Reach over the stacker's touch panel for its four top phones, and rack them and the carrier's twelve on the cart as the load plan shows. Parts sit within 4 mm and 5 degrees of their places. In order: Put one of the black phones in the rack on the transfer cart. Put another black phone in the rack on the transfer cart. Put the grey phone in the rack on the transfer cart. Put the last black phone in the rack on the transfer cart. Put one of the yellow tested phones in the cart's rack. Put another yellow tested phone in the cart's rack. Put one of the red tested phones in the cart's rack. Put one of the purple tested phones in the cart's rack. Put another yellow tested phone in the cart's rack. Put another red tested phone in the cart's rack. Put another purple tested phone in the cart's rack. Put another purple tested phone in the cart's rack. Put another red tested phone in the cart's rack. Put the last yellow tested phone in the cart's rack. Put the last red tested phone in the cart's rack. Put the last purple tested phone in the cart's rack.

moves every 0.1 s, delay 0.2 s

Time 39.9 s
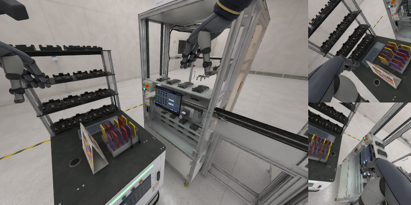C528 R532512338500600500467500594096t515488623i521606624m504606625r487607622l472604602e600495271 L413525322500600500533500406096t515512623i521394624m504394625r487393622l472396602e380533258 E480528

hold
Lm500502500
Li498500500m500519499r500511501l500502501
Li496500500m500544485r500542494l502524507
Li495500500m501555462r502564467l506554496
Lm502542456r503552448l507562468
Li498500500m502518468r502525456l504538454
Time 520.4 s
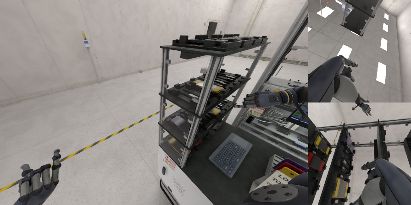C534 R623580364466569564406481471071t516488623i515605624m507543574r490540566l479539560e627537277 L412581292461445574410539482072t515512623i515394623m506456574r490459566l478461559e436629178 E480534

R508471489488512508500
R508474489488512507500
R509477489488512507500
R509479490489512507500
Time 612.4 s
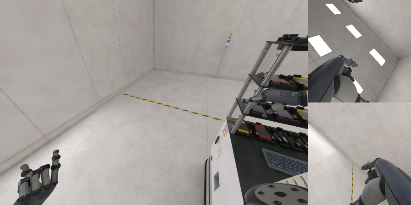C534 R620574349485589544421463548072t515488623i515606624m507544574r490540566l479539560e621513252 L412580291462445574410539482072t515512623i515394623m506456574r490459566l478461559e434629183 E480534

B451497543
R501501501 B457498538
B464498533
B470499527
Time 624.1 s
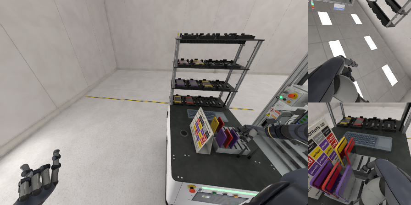C534 R634638355439579494510515598059t516496625i515597626m506544574r490540566l479539559e627548285 L412580291462445574410539482072t515512623i515394623m506456574r490459566l478461559e436629178 E480534

R487516497
R493509498
R497504499
hold
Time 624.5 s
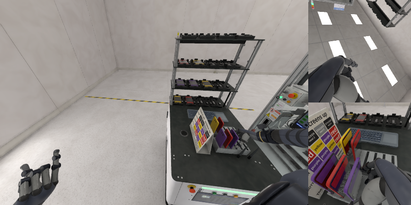C534 R628646355439579494510515598059t516496625i515597626m506544574r490540566l479539559e627552284 L412580291462445574410539482072t515512623i515394623m506456574r490459566l478461559e436629178 E480534

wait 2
R500499500t500507500i500493500
Rt500510500i500489500
Rt499510500i500499500
Rt499509500i500505500
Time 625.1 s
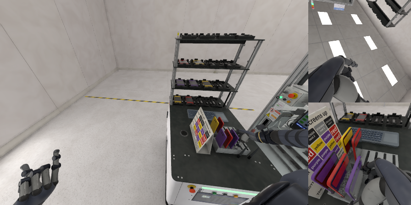C534 R628646355439579494511515598057t516497625i515596626m506544574r490540566l479539559e627552284 L412580291462445574410539482072t515512623i515394623m506456574r490459566l478461559e436629178 E480534

Rt500501500i500494500
Rt501510500i501482500m500500497r500500497l500500498
Rt501518499i501473499l501500497
Rt501524498i501475499m500500497r500500497
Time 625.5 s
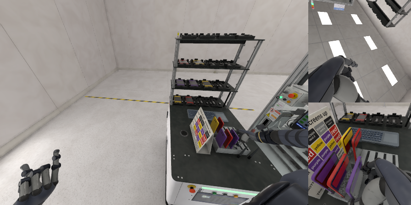C534 R628646355439579494510515598048t515507625i515596626m506544574r490540566l479539559e627552284 L412580291462445574410539482072t515512623i515394623m506456574r490459566l478461559e436629178 E480534

Rt501526498i502474499m500500497r500500497l501501497
Rm500500497r500500497
Ri502474499m500500497r500500497l500500498
Rm500500497r500500497l500500498
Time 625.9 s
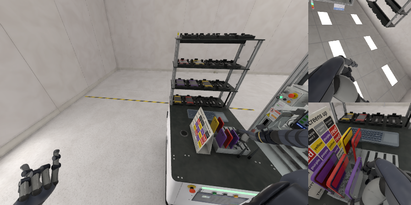C534 R628646355439579494511515598046t515507625i515592625m506544570r490540563l479539556e627552284 L412580291462445574410539482072t515512623i515394623m506456574r490459566l478461559e436629178 E480534

hold
Rm500500497r500501497l500501498
R500489499
R500474500m500500497l500501498
R500461500m500501498r499501499
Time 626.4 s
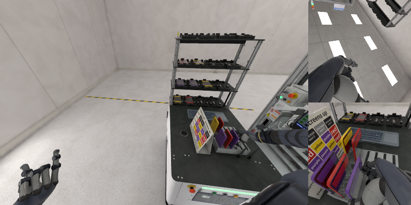C534 R628646355439579494511515598046t515507625i515592625m506544566r490540558l479540553e627552284 L412580291462445574410539482072t515512623i515394623m506456574r490459566l478461559e436629178 E480534

R499456500
R500455500
R500456500t503524498r500502499l500501500
R500456500
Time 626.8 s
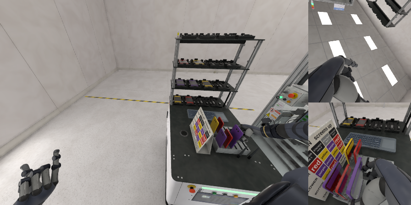C534 R628633355439579494511515598046t514507625i515592625m506545563r490541557l478541551e625539285 L412580291462445574410539482072t515512623i515394623m506456574r490459566l478461559e436629178 E480534

R500455500501499500500
R500453499503496498500
R500452499507492497500
R501456499510490496500
